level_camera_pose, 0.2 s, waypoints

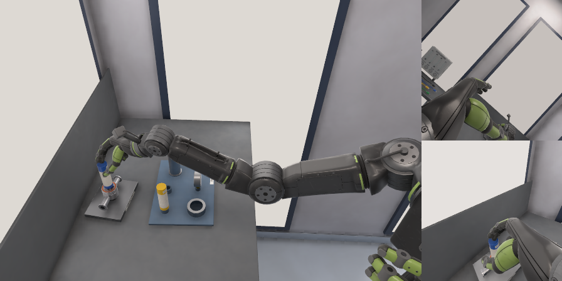R -312 667 664, -63 73 -27, -46 -7 89, 41, tips 15 19 125, 23 74 125, 9 75 124, -10 40 66, -21 39 60. L 238 346 219, -57 2 82, 80 24 55, 96, tips 15 12 123, 21 -106 124, 4 -106 125, -13 -107 122, -28 -104 102. Base. Camera 851, 0 65 76, 100 0 0
R422667416437573473454493589041t500500500i500500500m500500500r500500500l500500500 L560587305443502582580524555096t500500500i500500500m500500500r500500500l500500500 B500500500

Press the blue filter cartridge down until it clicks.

R422668415441576471454498589041t500499500i500501500m493502504l499500500 L559587305443502582580523555096
